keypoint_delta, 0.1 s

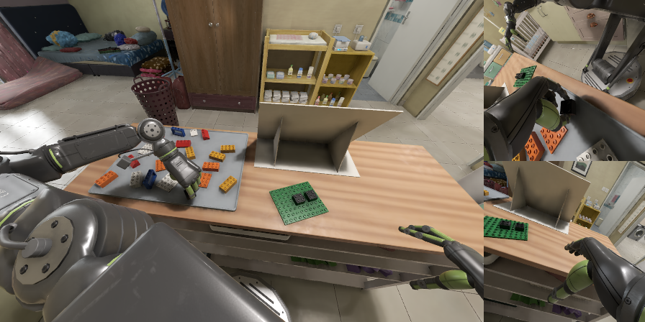R 406 437 98, -24 91 34, 24 -29 93, 96, tips 15 -12 123, 21 106 124, 4 106 125, -13 107 122, -28 104 102. L -178 470 298, 0 100 1, -81 0 59, 11, tips 9 -29 123, 23 -66 125, 7 -44 69, -10 -41 61, -21 -40 55. Base. Head 33 47. Camera 510, 0 73 68, 100 0 0

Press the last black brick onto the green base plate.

R500500500500500499500500500 L520481498509500494490500506t513473491i497530487m500500497r500499497l500500499 B500500500
